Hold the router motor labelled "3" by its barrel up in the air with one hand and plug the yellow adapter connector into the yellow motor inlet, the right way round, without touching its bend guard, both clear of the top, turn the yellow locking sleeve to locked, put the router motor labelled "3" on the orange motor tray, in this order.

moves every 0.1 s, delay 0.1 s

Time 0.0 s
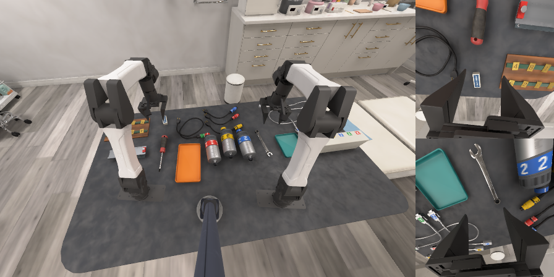C555 R582636366500600497400500505075 L434637373500600499400501505075

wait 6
R502501503502505496460 L516499497503499500500
R504502505504510492460 L533499493506499501500
R506503507505515489470 L550499487509498501500
R506503508506517488500 L558498483510498500500
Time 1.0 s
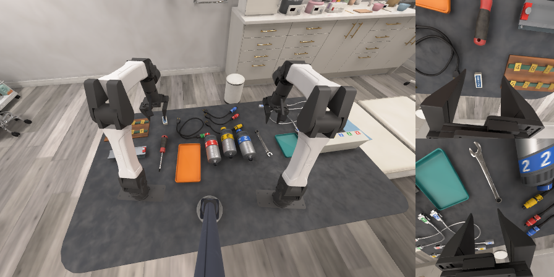C555 R582636366503600499401503510041 L438637372500600501400500504075

R507503510508518487500 L560498482511498500500
R508503510509518488500 L559497483511498500500
R509503510510518488500 L559497484511497500500
R508503509510518488500 L560497484510497500500
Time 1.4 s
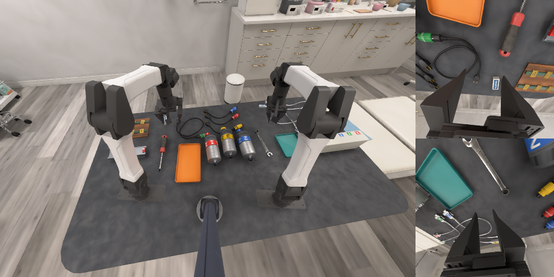C555 R585638369518598505406516530032 L459637367500599513400500502075

R508503509510519489500 L561498485510498500500
R507503509511519489500 L563498485510498500500
R507503510512518490500 L563497485510498500500
R507504510513518490500 L564497485510497500500
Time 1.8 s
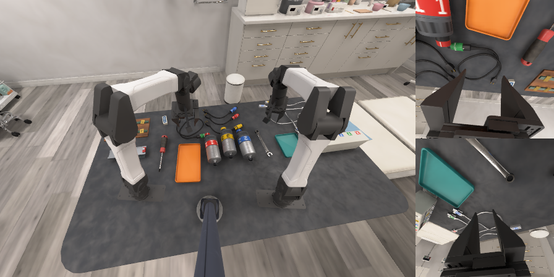C555 R588639373532594510418523552032 L479636362499597525400500499075

R507504509514517490500 L562499484510498501500
R508504508514517490500 L560500482510498501500
R508502508514516492500 L559502481510498501500
R507502508513515493500 L560504481510498501500
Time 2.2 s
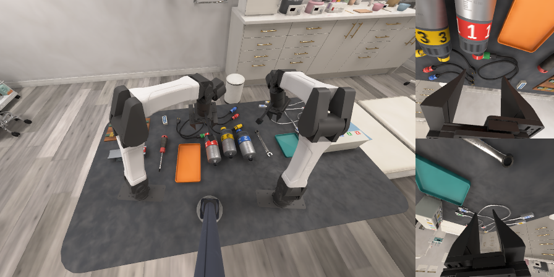C555 R590641376546587516433522571032 L500636356498593536400499496075

R506501507511512494500 L556506482510498501500
R504501505509509495500 L550508483508498501500
L540509486507498501500
L531509489505499500500
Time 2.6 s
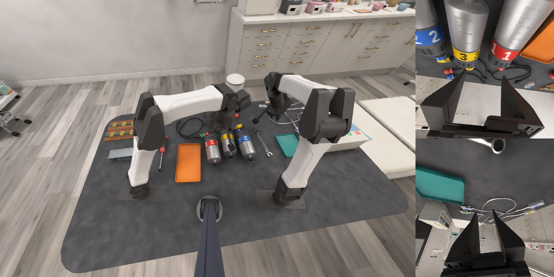C555 R592642378555581519446517583032 L519637351496589546400499493075

R500499501502501499500 L519506492
L509504496502500500500
R500499500
hold
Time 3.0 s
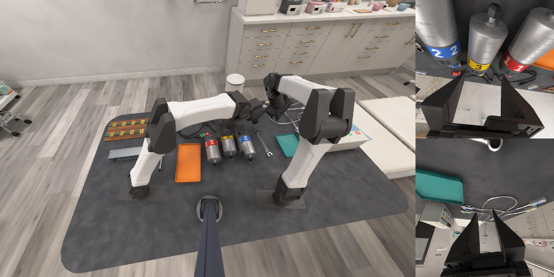C555 R593642379556580520448515584032 L527639347496587550400500492075

L502504500500500501500
L506512497499503500500
L510522495499507500500
L510530495499507499500
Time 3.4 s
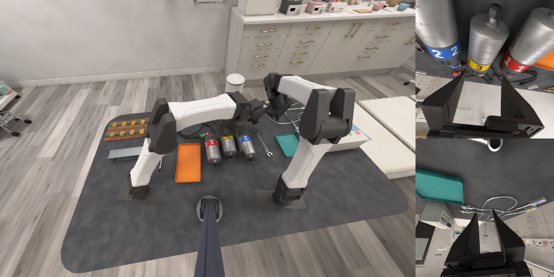C555 R593642378556580520448515584032 L528640347496587550400500493075

L507534496499506500500
L503535498
L502533499
L501528499
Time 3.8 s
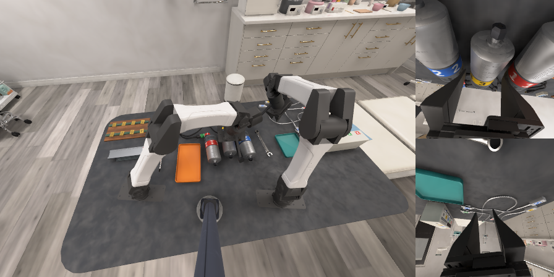C555 R593642378556580520448515584032 L531650346501587550400501500075

L501523499
L501516498
hold
hold
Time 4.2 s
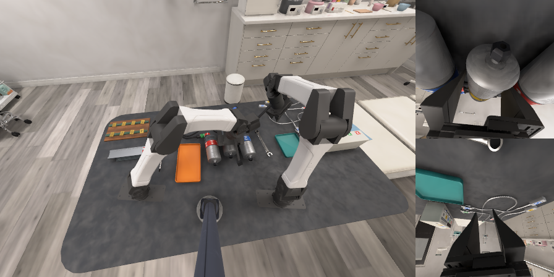C555 R593642378556580520448515584032 L531657347501587550400501500075

L499504498499501501460
L499504498499501501460
L500504497499501501460
L502504498499501500490
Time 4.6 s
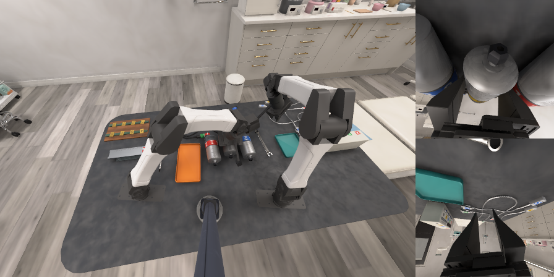C555 R593642378556580520448515584032 L530657347500587550400500500065

L501504499499500500490
L502504498499501500490
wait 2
L508488504504500495500
L514471510507500491500
L516449513510500488500
L518425512512499485500
L517401512513499483500
L517380513514499481500
L515369515515500479500
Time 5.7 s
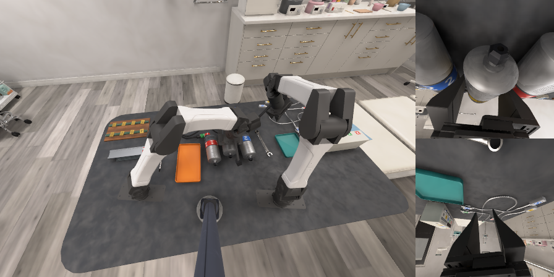C555 R593642378556580520448515584032 L530651346499587550400499501065

L509370515515503480500
L497385514515508486500
L486403513515513492500
L480424514514516496500
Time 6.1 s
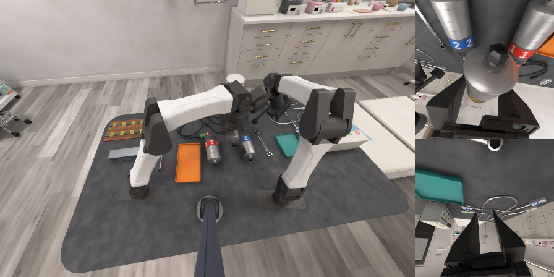C555 R593642378556580520448515584032 L530624346509585553401506509065

L480437515514517498500
L482444515515518498500
R498498500 L482446513516519498500
R486496500500500500500 L482446512516519497500
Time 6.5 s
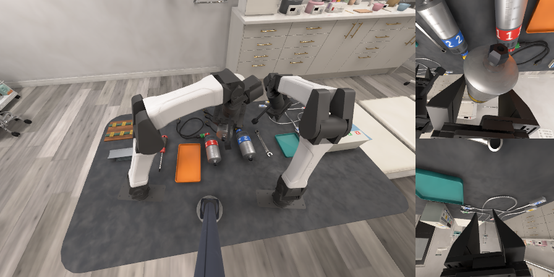C555 R592642378556580520448515584032 L522618347512585551405494532065

R471493500499500499500 L484446512517519496500
R454489501 L485446513518518495500
R443487501 L485447514518518495500
R437488501 L485448514519519496500
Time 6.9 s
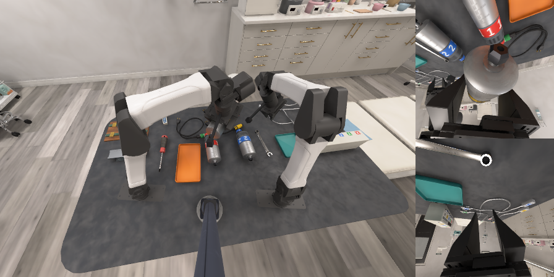C555 R582640379556580520448516584032 L514615346516585550418483555065

R437492501 L485449515519518496500
R438499501500500500500 L486449515520518496500
R440508501501500501500 L486449516520518496500
R449520502 L486448516521518495500
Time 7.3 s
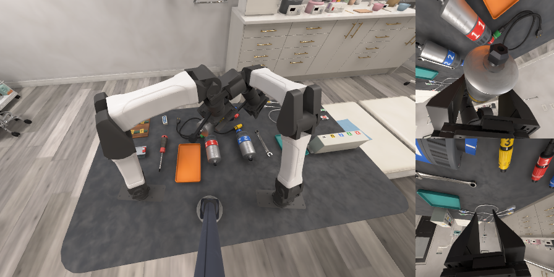C555 R560637379556580520448516584032 L507612346521584550437473572065

R458530504500501501500 L486447516521518495500
R471534501498500500500 L486447516522518495500
R481533499 L486446517523518495500
R489522499499500500500 L486447517524517495500
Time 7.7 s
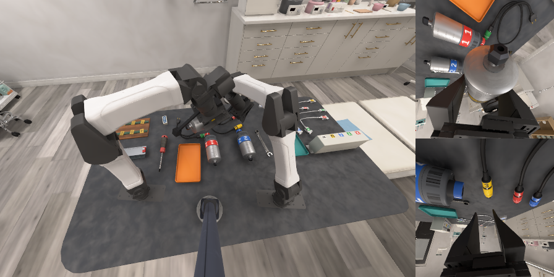C555 R547647380556581519448516584032 L499609346526583550460463583065

L486446517525517495500
L487447516525516495500
L487447515525516495500
L487446515526516494500
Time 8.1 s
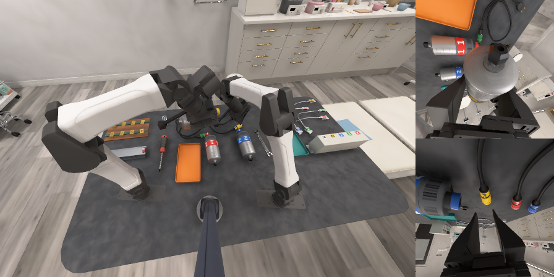C555 R546650380556581520448515584032 L492606346530581550485452586065

R499505499 L488444515526516494500
L488444516526516493500
L490444517525514492500
L493446517523511491500
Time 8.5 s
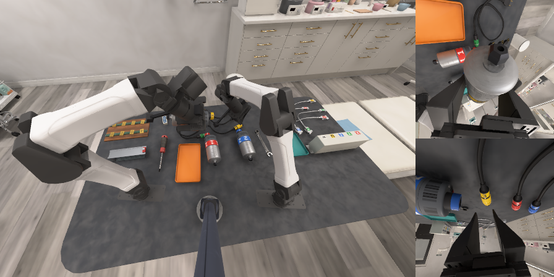C555 R546650380556581519448515584032 L484603345534579550509444582065

L498447517522507490500
L503448517521504488500
hold
hold
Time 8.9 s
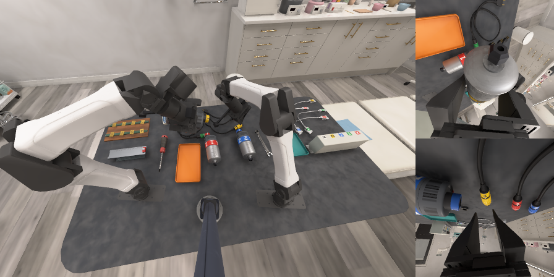C555 R546650380556581519448515584032 L480602345536579549522441578065

hold
R501513502499502501500
R503522503499504501500
R503528502
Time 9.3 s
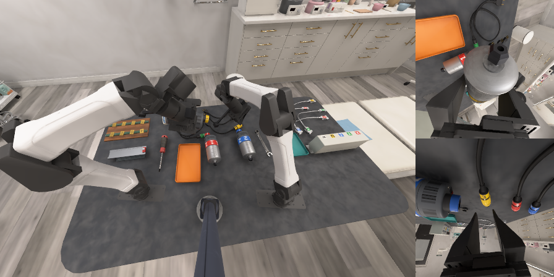C555 R546652380556581519449515585032 L480602345536579549522441578065

R504528500
R503524499
R502518499
R501512500
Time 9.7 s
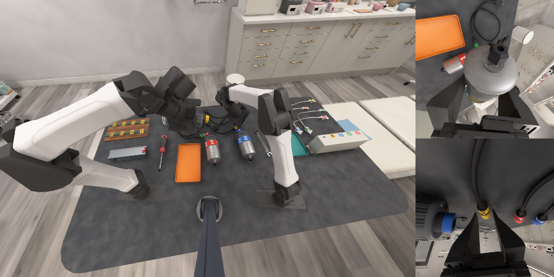C555 R547660380556581517451516586032 L480602345536579549522441578065

hold
R501506499
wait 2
R503506502500502500500
R503506505500502501468
R503506505
hold
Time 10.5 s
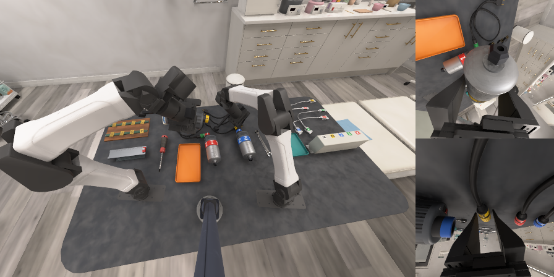C555 R547661381555581517451515586032 L480602345536579549522441578065

hold
hold
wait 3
R502489502500501500500
R502471502501501501500
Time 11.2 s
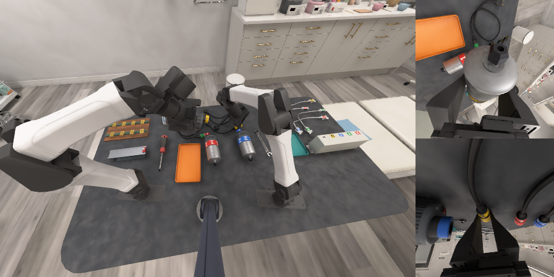C555 R547661381555582517451515586021 L480602345536579549522441578065

R501453504506501502500
R500440506511500503500
R501430507514498504500
R501427508516496505500
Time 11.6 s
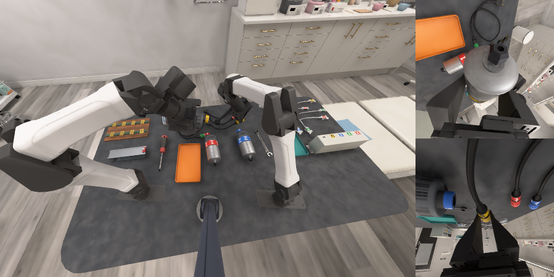C555 R548647382554582522451509587021 L480602345536579549522441578065

R499427508516492507500
R498430507516488507500
R496436503515484506500
R495443500513481505500
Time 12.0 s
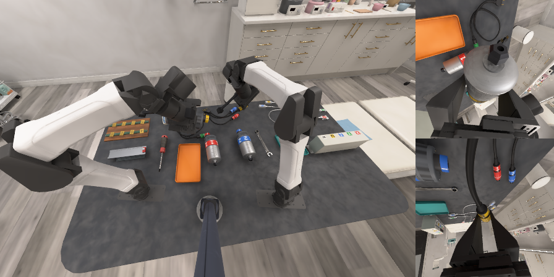C555 R547624385544580541443490581021 L480602345536579549522441578065

R493455495509479503500
R490467492506477501500
R490480490504477498500
R489489488503476496500
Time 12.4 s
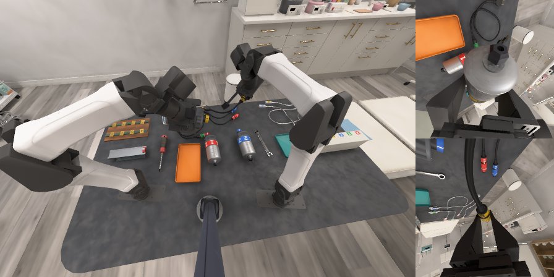C555 R545610383530576558425481563021 L480602345536579549522441578065

R488494487503477495500
R488496486503477495500
R489496486504477494500
R489496487504477494500
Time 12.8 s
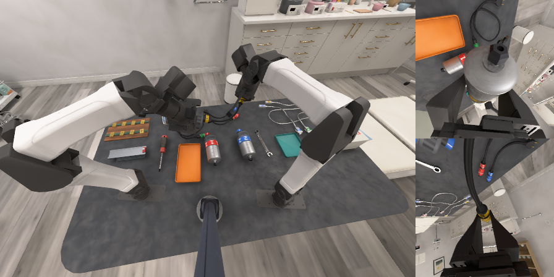C555 R541609379518574565410486540021 L480602345536579549522441578065

R488496487504478494500
R488497487503478494500
R487498487503478494500
R487498487503477494500
